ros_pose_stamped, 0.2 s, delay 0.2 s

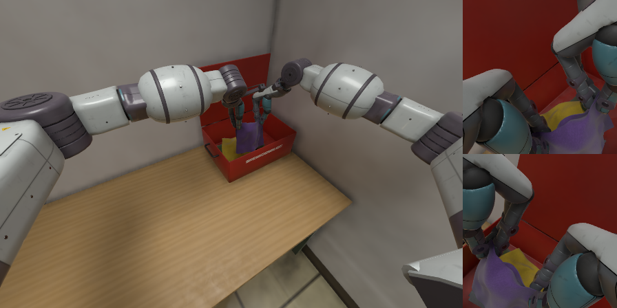R 759 -286 1081, -14 9 -99, 90 43 -9, 2, tips 23 43 154, 29 63 155, 5 67 153. L 740 -183 1085, -8 -15 -98, -100 -1 8, 0, tips 20 -45 153, 31 -63 155, 6 -67 152. Base. Head -12 45. Camera 116 -18 1545, 69 -15 -71, -21 -98 0
right_pose: {position: {x: 0.7592, y: -0.2859, z: 1.0814}, orientation: {x: -0.533, y: -0.842, z: -0.001, w: 0.085}}
right_gripper: {position: 0.0017}
right_thumb: {thumb_x: 0.0225, thumb_y: 0.0430, thumb_z: 0.1537}
right_index: {index_x: 0.0286, index_y: 0.0635, index_z: 0.1551}
right_middle: {middle_x: 0.0053, middle_y: 0.0667, middle_z: 0.1532}
left_pose: {position: {x: 0.7403, y: -0.1825, z: 1.0851}, orientation: {x: 0.708, y: -0.700, z: 0.024, w: 0.083}}
left_gripper: {position: 0.0000}
left_thumb: {thumb_x: 0.0197, thumb_y: -0.0453, thumb_z: 0.1532}
left_index: {index_x: 0.0307, index_y: -0.0631, index_z: 0.1551}
left_middle: {middle_x: 0.0060, middle_y: -0.0673, middle_z: 0.1524}
base: {forward: 0.0000, left: 0.0000, turn_left: 0.000}
head: {pan: -0.211, tilt: 0.786}

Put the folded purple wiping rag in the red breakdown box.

right_pose: {position: {x: 0.7590, y: -0.2864, z: 1.0420}, orientation: {x: -0.534, y: -0.841, z: 0.007, w: 0.090}}
right_gripper: {position: 0.0000}
right_thumb: {thumb_x: 0.0248, thumb_y: 0.0746, thumb_z: 0.1415}
right_index: {index_x: 0.0284, index_y: 0.0411, index_z: 0.1452}
right_middle: {middle_x: 0.0067, middle_y: 0.0604, middle_z: 0.1495}
left_pose: {position: {x: 0.7413, y: -0.1815, z: 1.0466}, orientation: {x: 0.709, y: -0.700, z: 0.018, w: 0.089}}
left_thumb: {thumb_x: 0.0243, thumb_y: -0.0744, thumb_z: 0.1417}
left_index: {index_x: 0.0282, index_y: -0.0409, index_z: 0.1451}
left_middle: {middle_x: 0.0066, middle_y: -0.0631, middle_z: 0.1504}
